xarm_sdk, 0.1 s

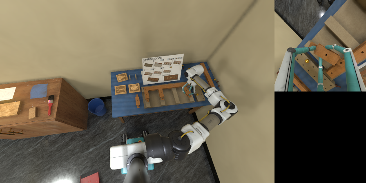R 459 -578 99, -24 -6 -97, 94 23 -24, 38, tips 0 -23 198, 23 13 199, -22 14 199. Base. Camera 40 -20 1156, 43 -5 -90, -13 -99 -1
arm.set_servo_cartesian([459.0, -578.5, 98.9, -165.8, -0.1, 103.6])
arm.set_gripper_position(186)
arm.move_thumb(0.0, -23.4, 198.0)
arm.move_index(23.5, 13.4, 199.4)
arm.move_middle(-22.2, 14.2, 198.7)
base.move(0.0, 0.0, 0.0)

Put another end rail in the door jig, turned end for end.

arm.set_servo_cartesian([454.0, -618.3, 84.9, -166.1, 0.4, 91.1])
arm.set_gripper_position(114)
arm.move_thumb(0.0, -13.5, 195.1)
arm.move_index(-0.4, 3.0, 191.4)
arm.move_middle(-0.4, 6.6, 191.8)
